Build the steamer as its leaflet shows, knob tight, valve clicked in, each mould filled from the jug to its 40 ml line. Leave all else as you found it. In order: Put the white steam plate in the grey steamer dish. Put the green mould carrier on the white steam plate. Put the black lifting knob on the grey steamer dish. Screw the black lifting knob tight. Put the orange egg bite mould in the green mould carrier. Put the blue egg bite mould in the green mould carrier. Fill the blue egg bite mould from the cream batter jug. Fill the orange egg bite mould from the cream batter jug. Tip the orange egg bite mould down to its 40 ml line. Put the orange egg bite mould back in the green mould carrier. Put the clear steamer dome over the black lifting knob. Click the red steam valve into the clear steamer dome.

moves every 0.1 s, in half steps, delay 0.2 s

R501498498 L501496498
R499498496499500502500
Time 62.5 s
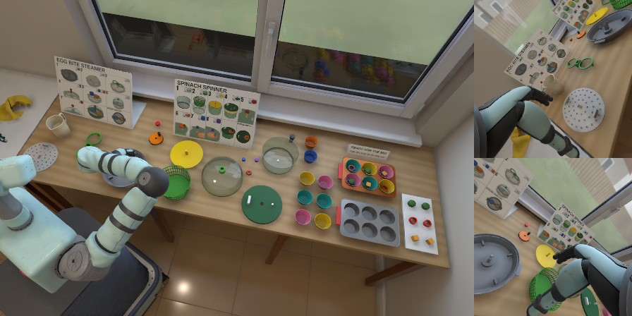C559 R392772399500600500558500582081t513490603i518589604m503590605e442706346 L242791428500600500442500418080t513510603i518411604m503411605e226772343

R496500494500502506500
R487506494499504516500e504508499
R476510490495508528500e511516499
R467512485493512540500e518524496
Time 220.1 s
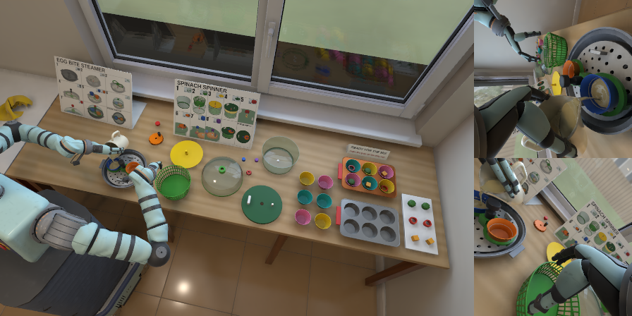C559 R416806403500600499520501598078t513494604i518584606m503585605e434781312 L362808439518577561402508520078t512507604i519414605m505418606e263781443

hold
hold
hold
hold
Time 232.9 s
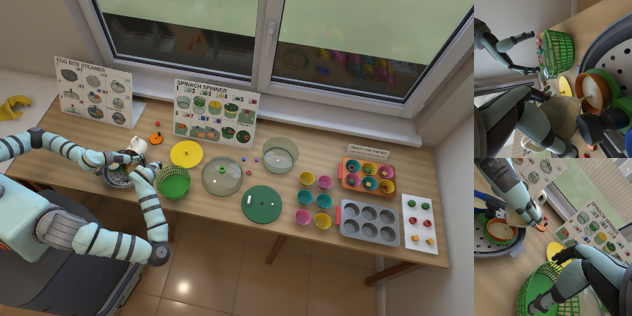C559 R416806403500600499520501598078t513494604i518584606m503585605e434781312 L386810432522565573403508522079t512509603i519414605m504419607e287783436

hold
L499490502489500501500
L502486507478498501500
L501484509476498502500
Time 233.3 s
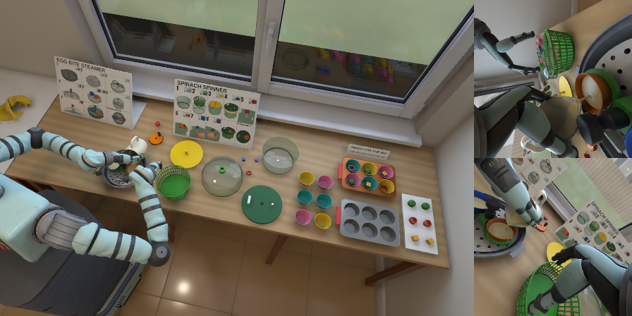C559 R416806403500600499520501598078t513494604i518584606m503585605e434781312 L386810432522565573403508522079t512509603i519415605m504419607e287783436

L499484508480500504500
L499488504489500502500
hold
L497494497t501460501i498529502m500518498
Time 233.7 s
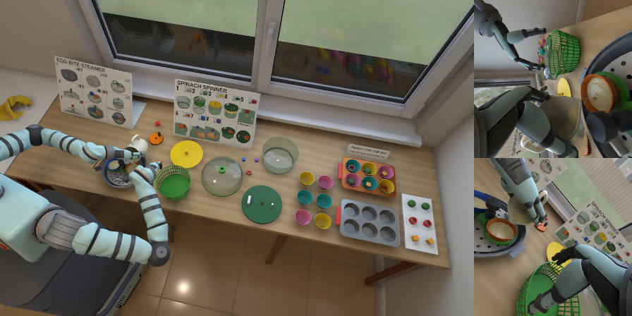C559 R416806403500600499520501598078t513494604i518584606m503585605e434781312 L387808434520577561402509519079t512509603i519415605m504419607e287780438

hold
hold
hold
hold
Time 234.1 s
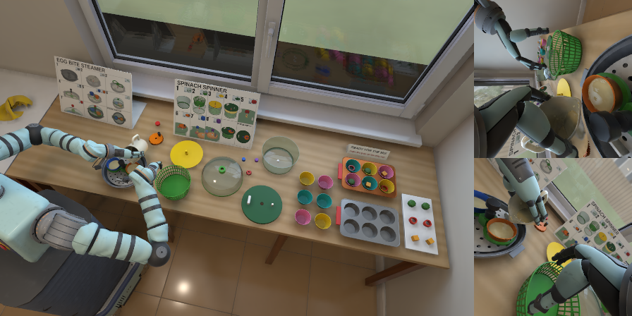C559 R416806403500600499520501598078t513494604i518584606m503585605e434781312 L387808434519578560402509519078t512509603i518416606m504419607e287780439

hold
hold
hold
hold
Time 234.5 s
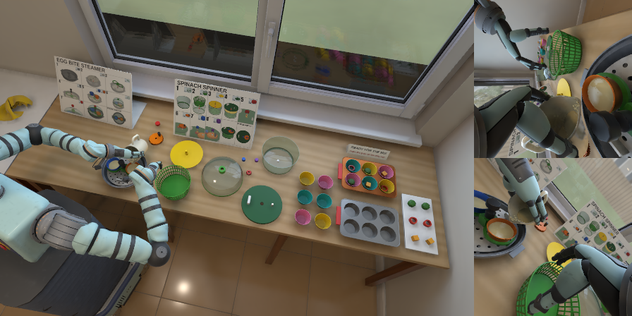C559 R416806403500600499520501598078t513494604i518584606m503585605e434781312 L387808434519578560402509519078t512509603i518416605m504419607e287780439

hold
L486472504498500499500e493482515
L473450512494500500500
L447448525487498502500
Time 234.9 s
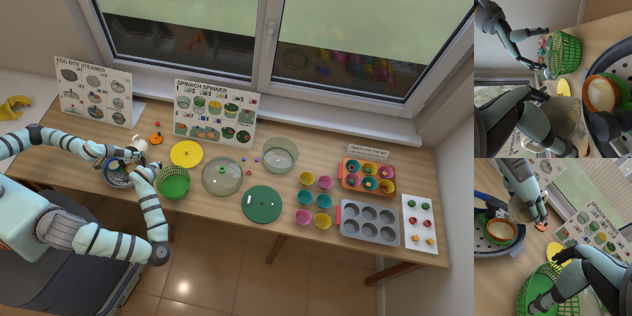C559 R416806403500600499520501598078t513494604i518584606m503585605e434781313 L386808434519578559402509519078t512509603i518416605m504419607e286778440

L423458535482496504500t502460501m499518498
L408466541480496504500
L405472544478496503500
L405480544475494504500
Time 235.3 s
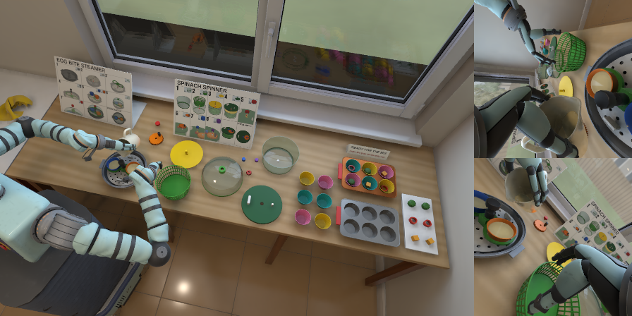C559 R416806403500600499520501598078t513494604i518584606m503585605e434781313 L376799439517583552402510517078t513509603i518416605m504419607e277773445

L405486544473494504500
L405490544473494504500
L404494546474494502500
L402494545474496502500
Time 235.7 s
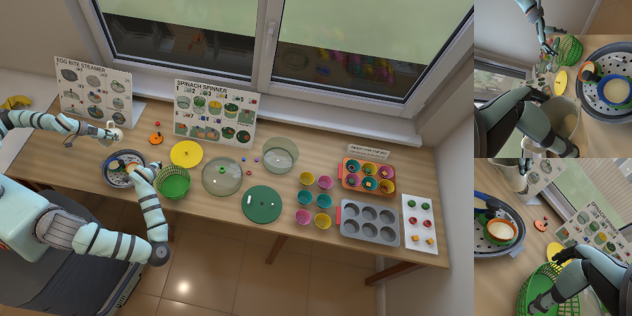C559 R416806403500600499520501598078t513494604i518584606m503585605e434781312 L356796448514592536401510512078t514509603i518416605m504419607e256767449

L402494545476496502500t499460501
L405496544476494502500
L405496544475494504500
L405494544475496504500
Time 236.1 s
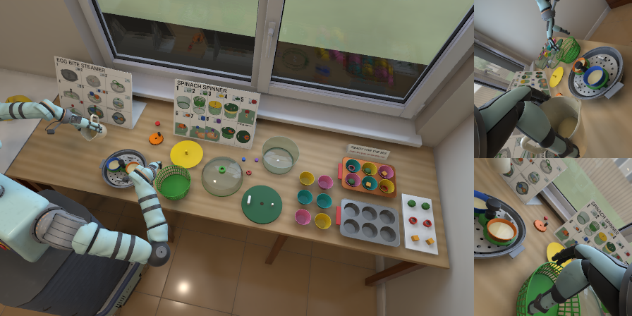C559 R416806403500600499520501598078t513494604i518584606m503585605e434781312 L335795457511598518401510507078t514509603i517416605m503419607e235758445

L407496545474496502500
L404498546474494502500
L404502546474494502500
L407508545474496502500
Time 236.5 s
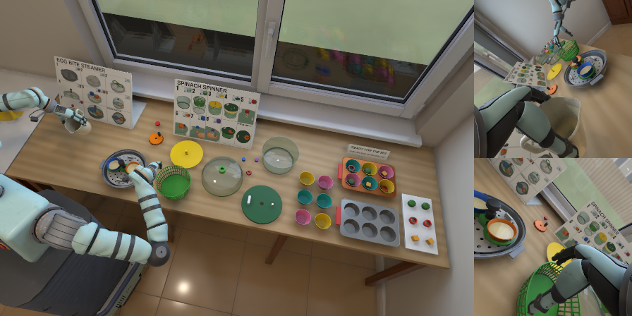C559 R416806403500600499520501598078t513494604i518584606m503585605e434781312 L315796467509600499400509501078t513509603i518416606m503419607e221752439

L408514543476496502500
L410524541478496501500
L418532538478496501500
L438540528483496501500
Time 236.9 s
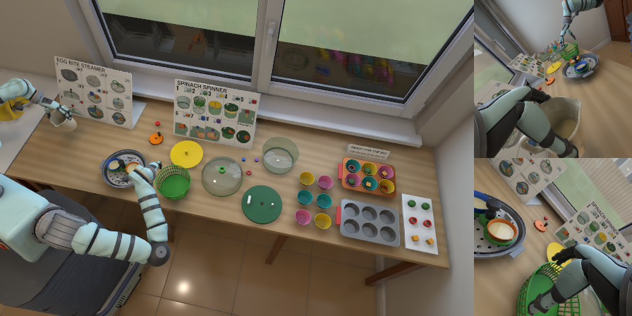C559 R416806403500600499520501598078t513494604i518584606m503585605e434781312 L294798476509598480400508496078t512509603i518416606m503419607e216751435

L458546518491498501500
L479548506
L494540500499500502500
L501522498
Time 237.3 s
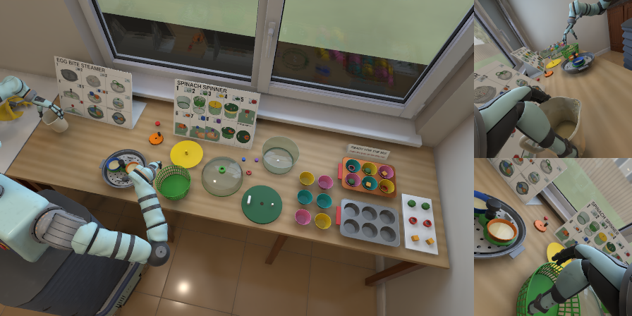C559 R416806404500600499520501598078t513494604i518584606m503585605e434781313 L280807483510594468401508493078t512509603i518416606m503419607e217756435

hold
hold
hold
hold
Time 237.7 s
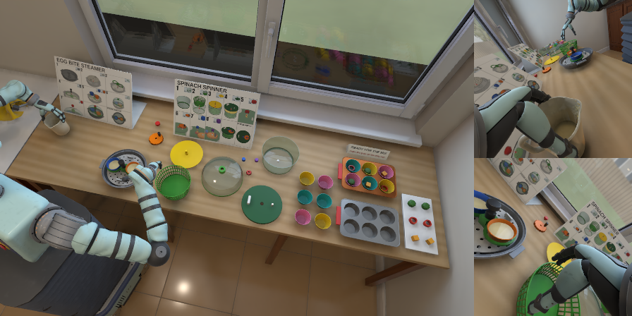C559 R416806404500600499520501598078t513494604i518584606m503585605e434781312 L279814483509594468401507493078t512509603i518416606m503419607e218759435

hold
L501494496
hold
hold
